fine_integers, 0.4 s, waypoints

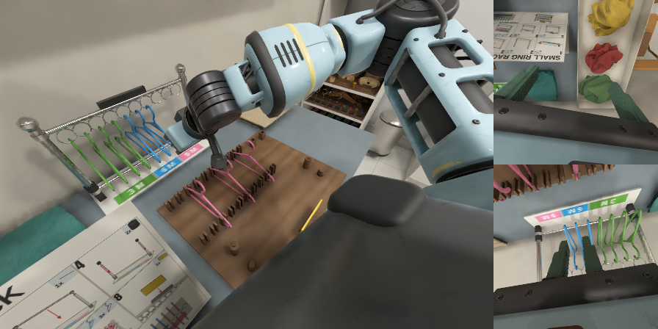R 569 -144 229, 63 15 -76, -23 97 0, 22. L 314 443 461, 0 0 -100, 0 100 0, 110. Base. Head -37 47. Camera 188 -48 539, 54 -41 -73, -61 -80 0
56907,-14374,22869,-2817,24262,1042,2167,31432,44319,46132,-6,31381,4,11000,0,0,0,-6510,8187

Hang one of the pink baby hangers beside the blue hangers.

47393,-14548,16677,-2677,24303,1093,2167,31412,44389,46147,-9,31404,-1,11000,9,36,4,-6507,8188
